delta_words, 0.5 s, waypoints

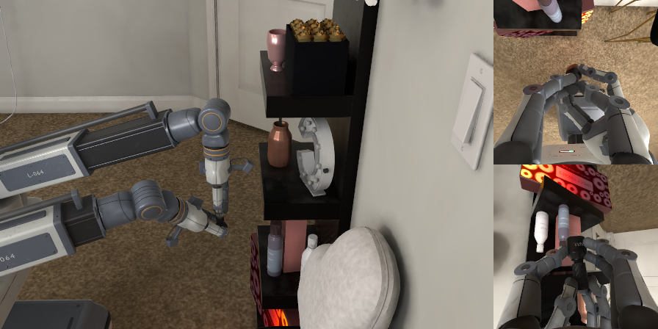R -67 760 997, 57 66 49, -66 0 75, 20, tips 0 -19 145, 12 18 146, -12 19 146. L -63 711 1001, 2 100 -3, -3 -3 -100, 6, tips 0 11 145, 12 -8 145, -12 -16 147. Camera 967, 0 50 86, 100 0 0

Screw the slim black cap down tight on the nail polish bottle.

R right 0 tipaway 0 close 15t500524489i500482493m500480491 L left 5 down 1 near 1 tipaway 1 cw 65 tipright 2 close 6t500476487i500514494m500523490
